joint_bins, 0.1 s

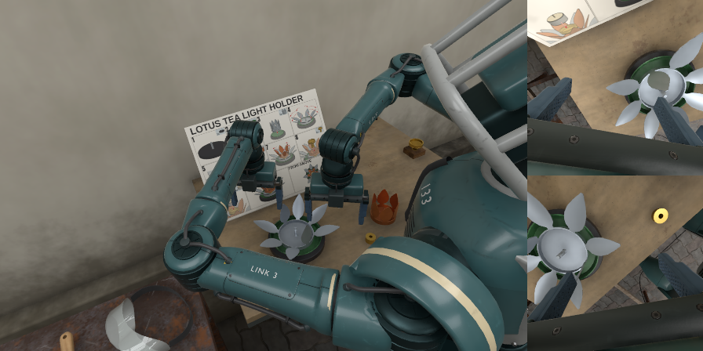R joints 102 11 -95 113 -80 83 -27, 315 28 986, 0 0 -100, -79 -61 0, 110. L joints 88 30 -81 90 87 -99 7, 494 125 987, 0 2 -100, -80 -60 -1, 110. Torso joints 386. Base. Camera -4 452 1571, 62 -45 -64, -66 -75 -11

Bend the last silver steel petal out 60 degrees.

126 125 126 124 126 127 127 255 126 127 127 130 127 129 131 255 128 128 128 128
